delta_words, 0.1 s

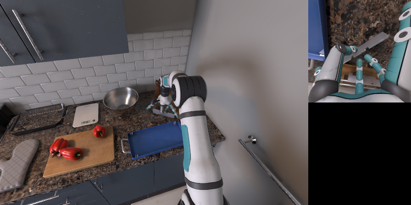R 72 709 716, 0 100 -1, 36 1 93, 27, tips 0 -22 147, 113 -36 129, 13 17 146, -13 17 146, -112 -37 129. Base. Head -16 41. Camera 1677, 0 66 75, 100 0 0

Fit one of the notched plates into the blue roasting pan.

R left 1 down 13 close 1t500501500i500500500m500500500r500500500l500500500 B500500500
